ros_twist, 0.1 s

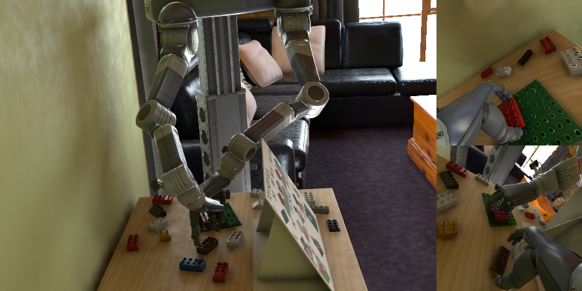R 465 -317 47, 0 0 -100, -56 83 0, 76, tips 15 1 124, 24 92 125, 7 92 126, -10 40 66, -22 39 60. L 310 -245 25, 0 -1 -100, 18 98 -1, 57, tips 15 -7 124, 24 -79 125, 7 -79 124, -10 -42 56, -22 -41 51. Base. Camera 1775 -781 777, -88 35 -32, 39 92 -8

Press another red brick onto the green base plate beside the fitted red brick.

right_twist: {linear: {x: 0.003, y: -0.002, z: -0.029}, angular: {x: 0.00, y: 0.00, z: 0.00}}
right_gripper: {position: 0.076}
right_thumb: {thumb_x: 0.000, thumb_y: 0.000, thumb_z: 0.000}
right_index: {index_x: 0.000, index_y: 0.000, index_z: 0.000}
right_middle: {middle_x: 0.000, middle_y: 0.000, middle_z: 0.000}
right_ring: {ring_x: 0.000, ring_y: 0.000, ring_z: 0.000}
right_little: {little_x: 0.000, little_y: 0.000, little_z: 0.000}
left_twist: {linear: {x: -0.002, y: -0.004, z: 0.034}, angular: {x: 0.00, y: 0.00, z: 0.00}}
left_gripper: {position: 0.043}
left_thumb: {thumb_x: -0.010, thumb_y: 0.184, thumb_z: 0.034}
left_index: {index_x: 0.010, index_y: -0.086, index_z: 0.015}
left_middle: {middle_x: 0.003, middle_y: -0.065, middle_z: 0.015}
left_ring: {ring_x: 0.000, ring_y: 0.000, ring_z: 0.000}
left_little: {little_x: 0.000, little_y: 0.000, little_z: 0.000}
cmd_vel: {linear: {x: 0.000, y: 0.000}, angular: {z: 0.00}}
